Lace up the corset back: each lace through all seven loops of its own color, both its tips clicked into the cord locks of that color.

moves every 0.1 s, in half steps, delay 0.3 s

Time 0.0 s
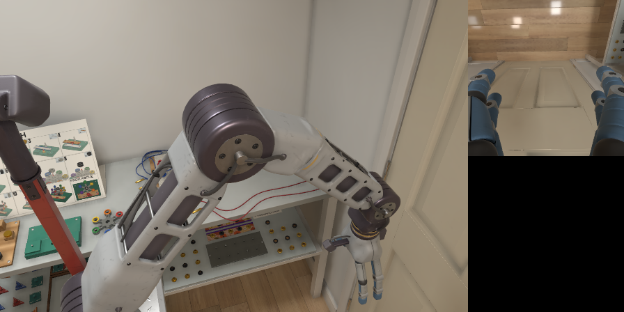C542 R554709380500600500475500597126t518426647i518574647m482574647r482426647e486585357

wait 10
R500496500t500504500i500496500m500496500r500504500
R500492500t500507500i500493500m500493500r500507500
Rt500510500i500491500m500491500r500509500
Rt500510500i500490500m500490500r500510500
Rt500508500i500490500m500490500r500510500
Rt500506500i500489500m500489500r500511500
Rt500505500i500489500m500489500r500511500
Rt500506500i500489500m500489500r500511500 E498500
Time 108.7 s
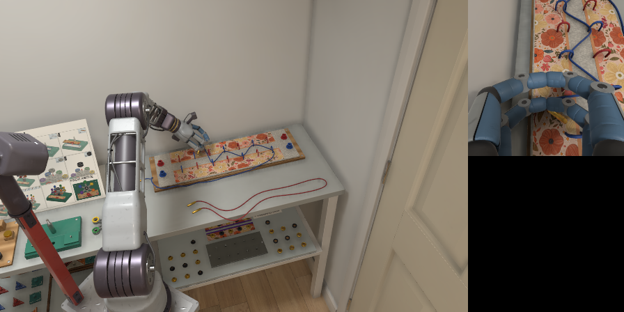C542 R452757565569571517525500403000t518496631i518505632m482506632r482494632e411657478

R524478473
R519480457
R516484449
R508492465
R503498488
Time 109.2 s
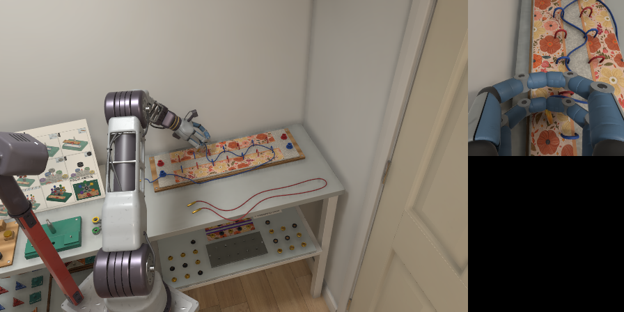C542 R454753563569571518525500403000t518496631i518505632m482506632r482494632e413653475

hold
hold
hold
hold
hold
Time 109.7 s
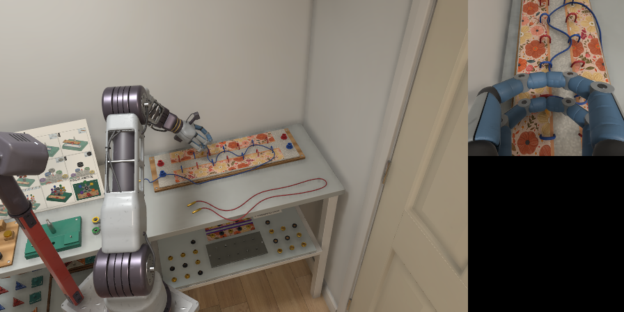C542 R457751556569570518525500403000t518496631i518505632m482506632r482494632e414647471

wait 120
R480494501
R462490500
R458494498
R469504494
R481514495
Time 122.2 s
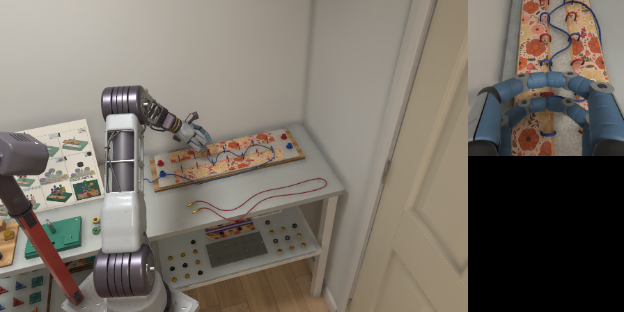C542 R454750556569571518525500403000t518496631i518505632m482506632r482494632e413647471

R493520498
R510520503
R521518504
R525520506
R522524505
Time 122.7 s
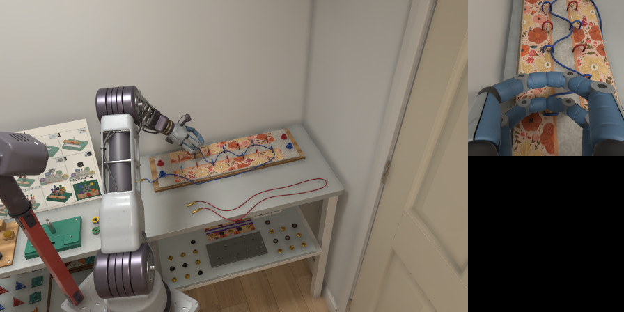C542 R448752555569571518525500403000t518496631i518505632m482506632r482494632e409648471

R510522503
R498522497
R483514491
R476508489t500521481i500468469m500468469
R480506491t500514487i500476479m500476479r500525478
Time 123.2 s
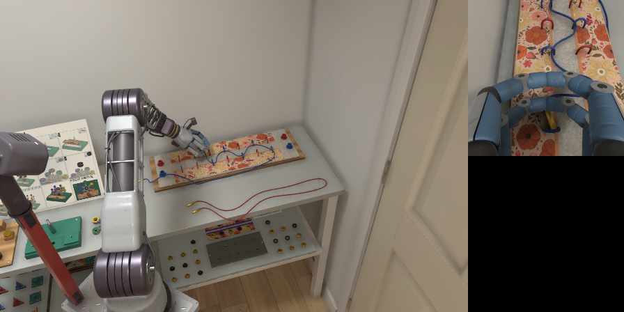C542 R453758556569571518525500403000t518496631i518505632m482506632r482494632e412651474

R491510495t500500496i500494493m500494493r500506492
Rt500489501i500509499m500508499r500492498
Rt500489501i500511500m500510499r500490498
R500500500m500512501r500489500
R500498500t500497500m500506501r500494501
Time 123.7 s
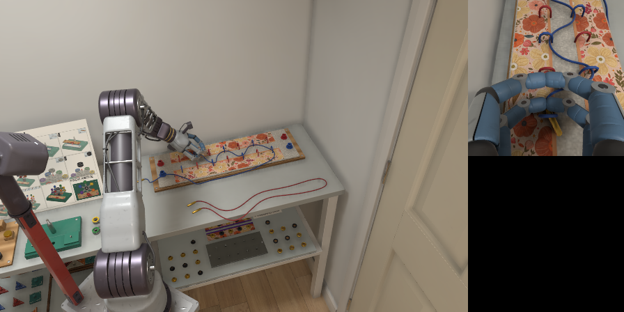C542 R449761554569571518525500403000t518494629i518505630m482507631r482493631e410652474

R502484499m500501500r500498500
R500468497
R489466496r500501500
R477476493
R468494492
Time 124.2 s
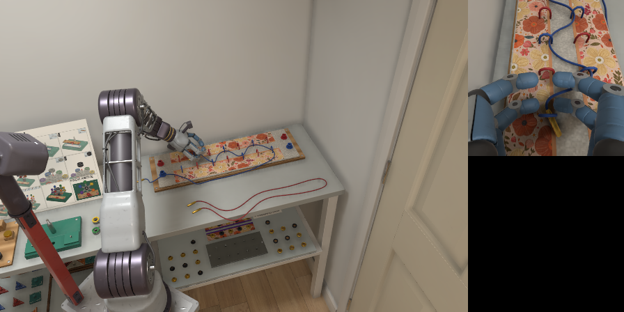C542 R449759554569571518525500403015t518484631i518515631m482517631r482483630e410651474

R471510492
R481514495
R493506498
hold
hold
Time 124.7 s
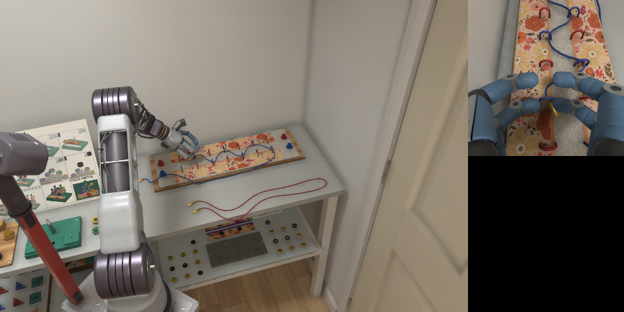C542 R443756553569571518525500403015t518484631i518516631m482516630r482484630e407648472

R503510490
R505520483t500502500i500498500m500498500r500501500
R504524486t500505500i500495500m500495500r500505500
R502522496i500495500
R500514500t500504500i500495500m500495500r500505500
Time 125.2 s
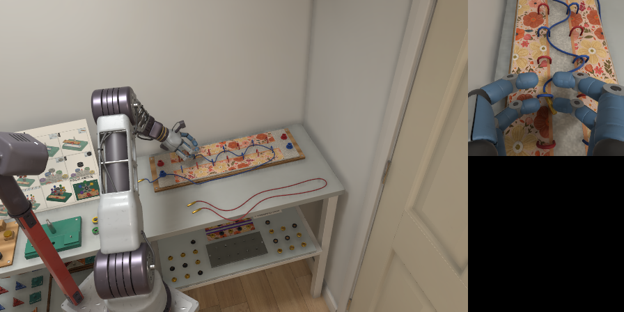C542 R443757552569571518525500403015t518484631i518516631m482516630r482484630e406648472

Rt500503500i500495500m500495500r500505500
Rt500503500i500495500m500495500r500502500
R500502500t500504500i500495500m500501500r500499500
Rt500504500m500501500
Rt500500499i500499499m500498499r500502499
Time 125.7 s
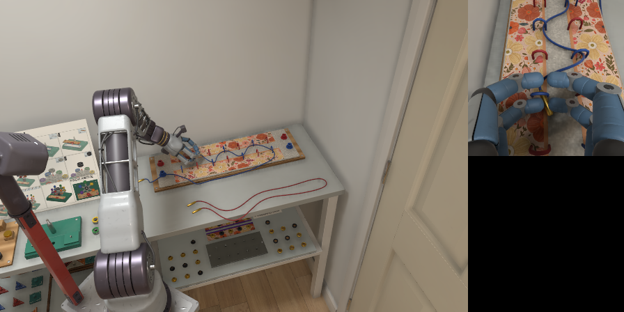C542 R443761550569571518525500403003t518490631i518509631m482510631r482489631e406650473

Rt500500498i500497497m500495498r500504498
R500500500
Rt500505497i500492495m500490495r500510495
R500498500t500502499i500497498m500495498r500505498
R497492500t500501499i500498499m500497498
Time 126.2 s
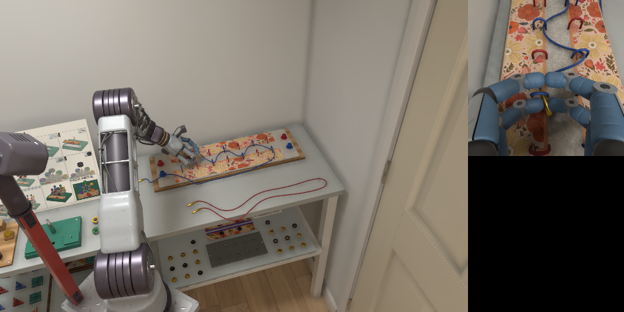C542 R443761550568571518525500403000t518492630i518506630m482509631r482489631e406650473

R493484498t500501500r500505498
R479486499t500501500
R466494502
R461500506m500497499
R467504503i500498499
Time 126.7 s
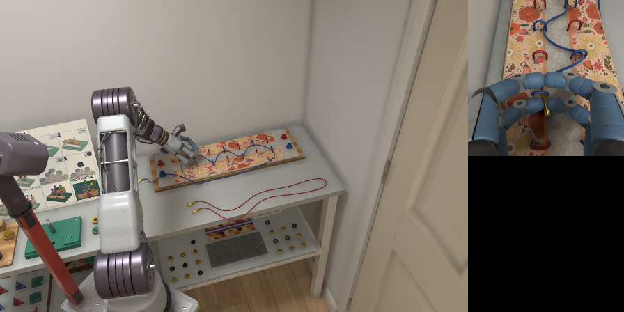C542 R442759550568571518525500403000t518492630i518505630m482508630r482489631e406649472

R480508503t500499499i500501499m500500499r500501498
R494510502t500495500i500507500m500504499r500497499
R501508502t500493501i500510501m500507500r500495500
Rt500494501i500509501m500507501r500495501
hold
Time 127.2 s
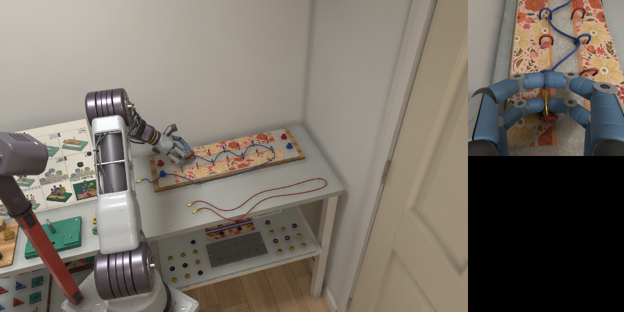C542 R434760551569571518525500403000t518491630i518506630m482509630r482490630e402650472

Rr500498500
R503492500
R506484501
R510474500
R512470498
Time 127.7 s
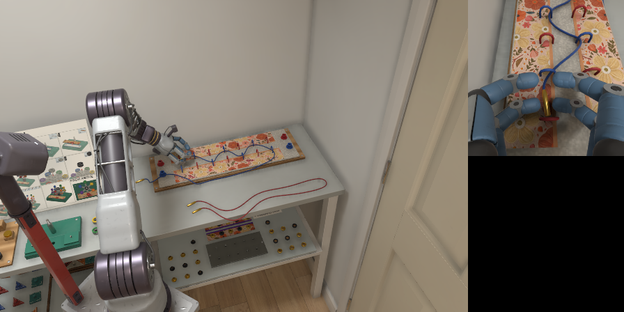C542 R434761551568571518525500403015t518484631i518516630m482516631r482484631e401651473

R507478499
hold
R500500500
hold
R499496498500498500500t500501500i500498500m500498500r500502500
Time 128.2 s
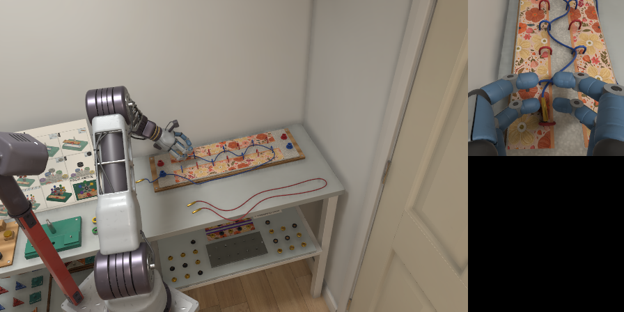C542 R437755551568571518525500403015t518484631i518516630m482516631r482484631e403647470

R489482493500492500500t500503499i500497499m500497499r500503499
R476464483500486500500t500501500i500499500m500499500r500501500
R452458469500478500500
R429468459500474500500
R413486455500476500500
R410502454500480500500
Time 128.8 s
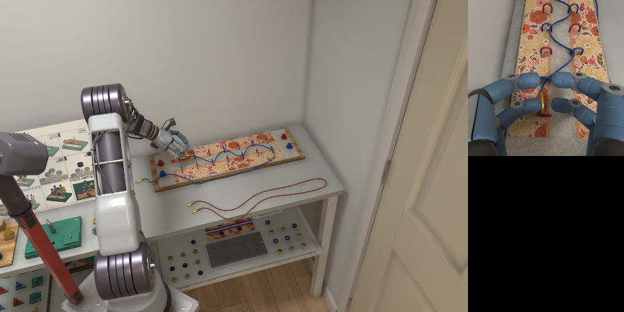C542 R433750549567571523532500405012t518486630i518514630m482514630r482486630e402643467

R410510454500482500500
R410514454500482500500
R414528456500482500500
R420540461500484500500
R446552474498490501500
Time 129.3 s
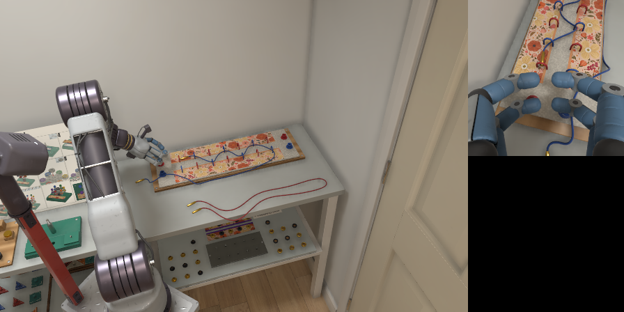C542 R410749537561570536550500413012t518486631i518514630m482514631r482486630e393634456

R474554487
R495548497
R499532498500500500500
R500516500
hold
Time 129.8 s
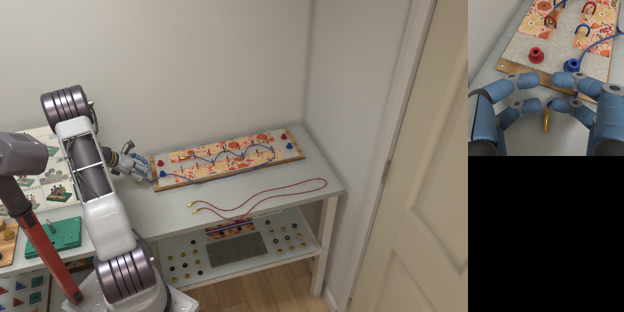C542 R396760530558571541558500418012t518486631i518514630m482514631r482486630e383637455

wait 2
R502508499
R503514498
R503516498
R504510499t500501500i500499500m500498500r500501500
R506506501t500504500i500495500m500495500r500505500
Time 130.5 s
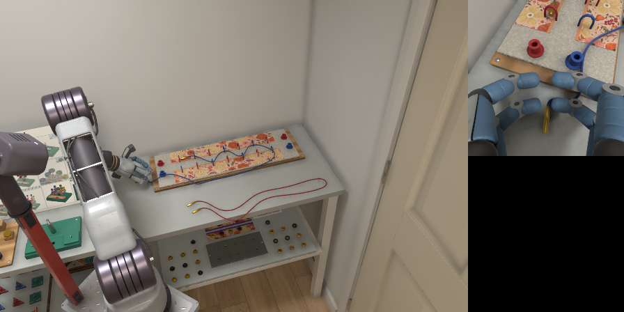C542 R396764530558571541558500418012t518486631i518514630m482514631r482486630e381640458

R507504502
R504504502t500504500i500495500m500495500r500505500
R501504502t500504500i500495500m500495500r500505500
Rt500504500i500495500m500495500r500505500
R500502500t500504500i500495500m500495500r500505500
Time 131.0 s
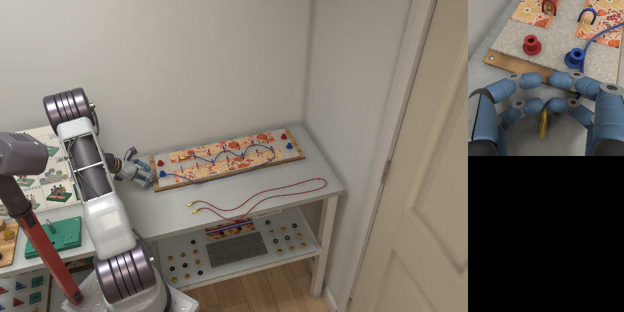C542 R397767530558571541558500418006t518489631i518511630m482511631r482489630e381642459

Rt500504500i500495500m500495500r500505500
Rt500505500i500494500m500494500r500506500
Rt500505499i500494499m500498499r500501499
Rt500504498i500496498m500497498r500503498
Rt500508494i500488492m500488493r500512493
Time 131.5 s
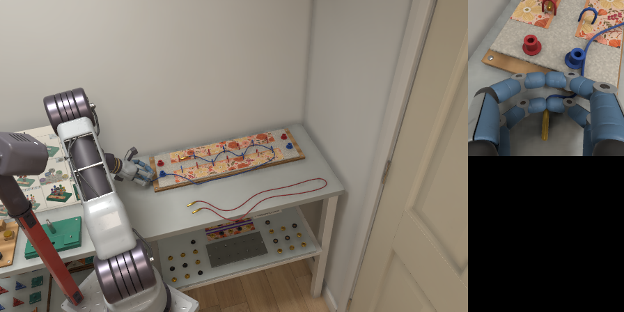C542 R397767530558571541558500418000t518493631i518506631m482507632r482493631e381642460

R501502502t500515488i500477482m500478484r500522484
R501494502t500521481i500469471m500469473r500531473
R501482502t500522480i500467468m500467469r500533470
R503470500
R504462502t500522480
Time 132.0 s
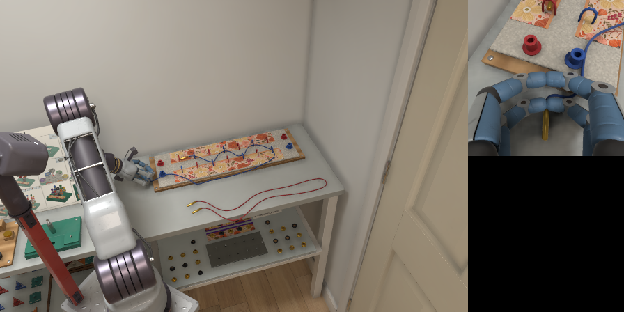C542 R397767530558571541558500418000t518495632i518505632m482507632r482494631e381642459

R507456505r500532469
R508456507
R507472505
hold
R500500500
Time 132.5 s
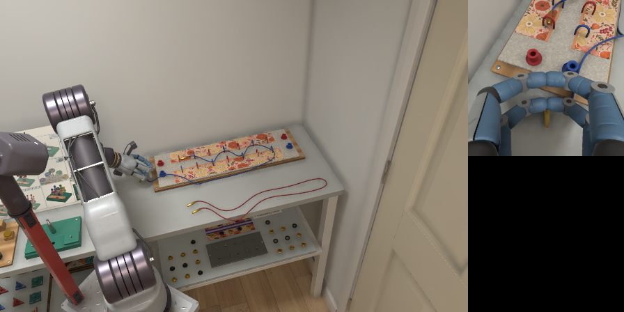C542 R398759531558571541558500418000t518495632i518505632m482507632r482494632e384637456

hold
hold
hold
hold
hold
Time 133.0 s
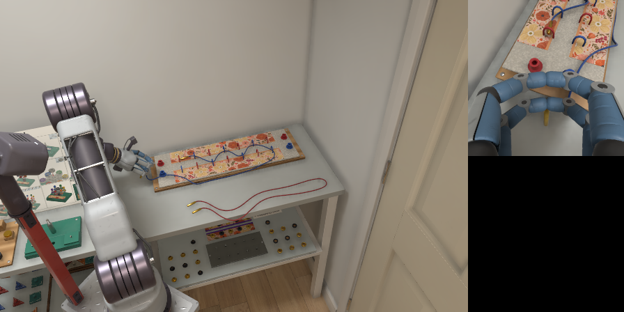C542 R399755532558571541558500418000t518495632i518505632m482507632r482494632e385635454

hold
hold
hold
hold
hold
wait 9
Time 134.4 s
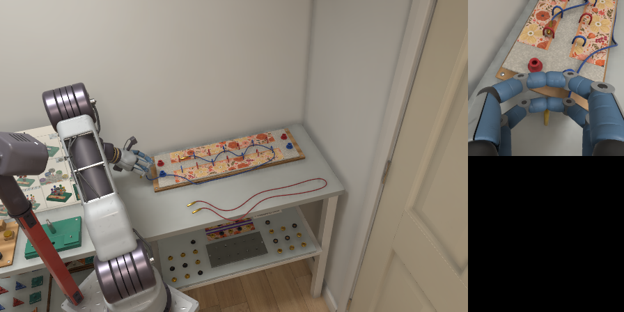C542 R399755532558571541558500418000t518495632i518505632m482507632r482494632e385635454

R516494482
R533486461500502500500
R551476439500506500500
R562474427500508500500
R574472423500508500500
R581474428500508500500
R592476445499510498500
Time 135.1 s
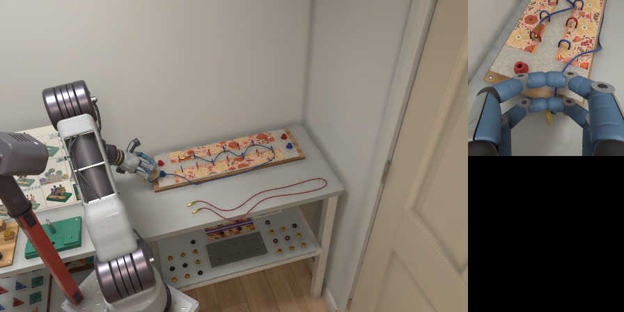C542 R405753524558571540556500417000t518495632i518505632m482507632r482494632e388630450

R599482464499510498500
R607488489500510500500
R609492505500508500500
R609496521500508500500
R607496525500508500500
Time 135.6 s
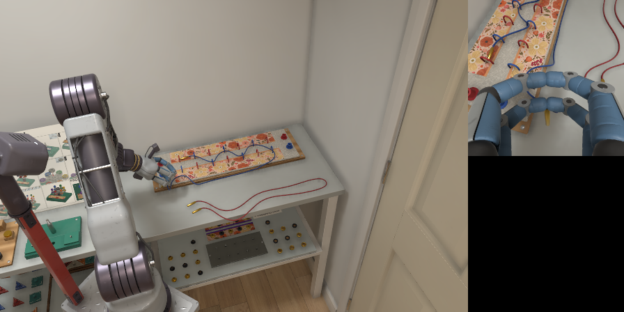C542 R424747509561570536551500414000t518495632i518505632m482507632r482494632e401621440

R608498526500508500500
R608498526499508498500
R606500528499508498500
R606498528502508499500
R606496528502506499500
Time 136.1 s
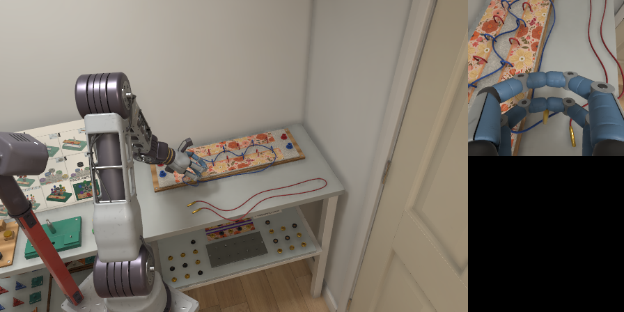C542 R456745513563571531544500410000t518495632i518505632m482507632r482494632e415621442

R608498529500506500500
R608498529500508500500
R608498526500508500500
R608496526502508499500
R606498528502508499500
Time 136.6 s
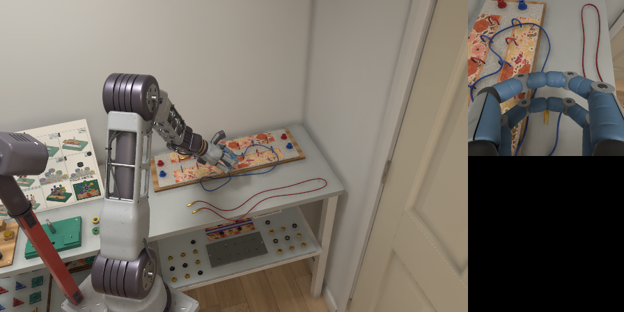C542 R481745519566571527538500408000t518495632i518505632m482507632r482494632e429625447

R606500528500508500500
R606498528500506500500
R607496532502506499500
R601496537502504493500
R588496550506498485500
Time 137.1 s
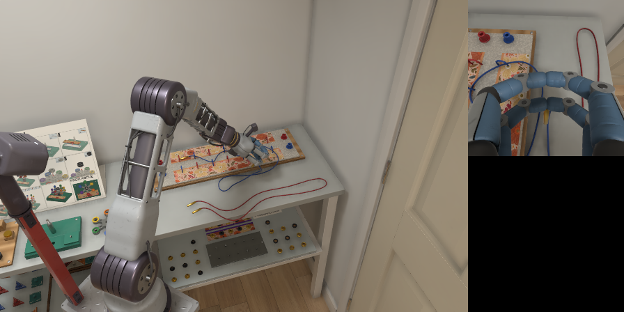C542 R512744526567571521531500405000t518495632i518505632m482507632r482494632e443633452

R571494561508492475500
R542492566511488468500
R517492566511484466500
R500494564514482466500
R499498562517482466500
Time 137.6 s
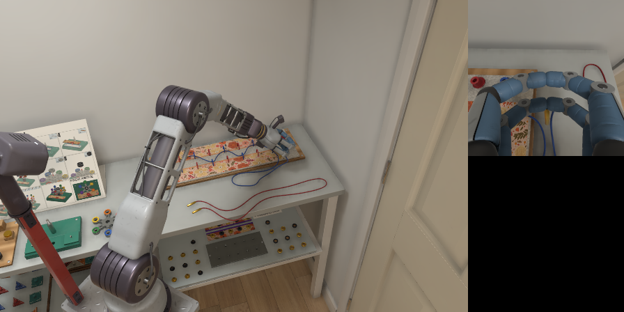C542 R537743537574564523530500405000t518495632i518505632m482507632r482494632e455644458

R503500562517482466500
R508504558515482468500
R509506547514484473500
R509506537514486479500
R507504525510490484500
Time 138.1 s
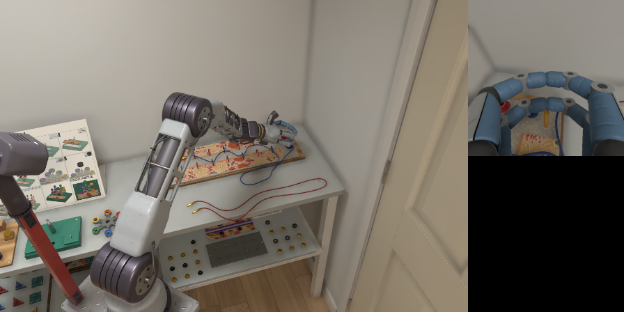C542 R540741554584537540543500410000t518495632i518505632m482506632r482494632e455654467

R505504516507494489500
hold
hold
hold
hold
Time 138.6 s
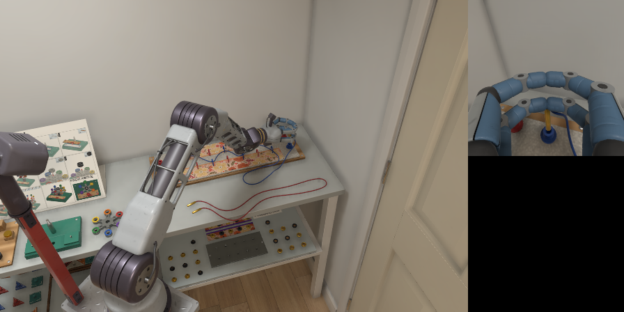C542 R542742563584517551552500414000t518495632i518505632m482506632r482494632e458664471

hold
hold
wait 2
R501500502
hold
hold
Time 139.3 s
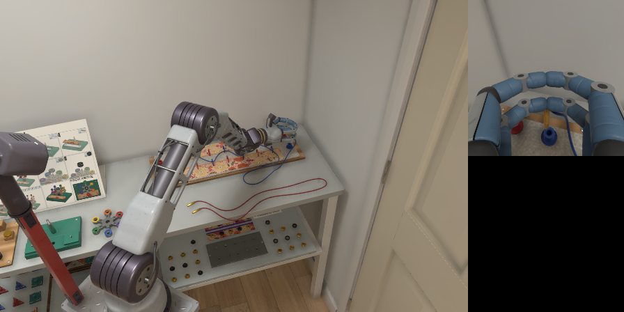C542 R542742563584517551552500415000t518495632i518505632m482506632r482494632e458665471

hold
hold
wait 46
R498508494
R497516490
R501518492
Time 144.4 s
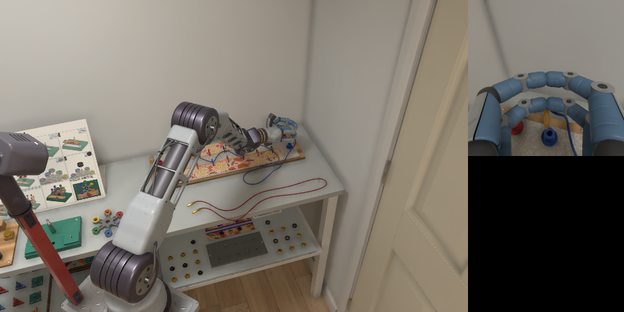C542 R542742563584517551552500415000t518495632i518505632m482506632r482494632e459665472

R504512499
R505510503
R504508505
R504508502
R500506500
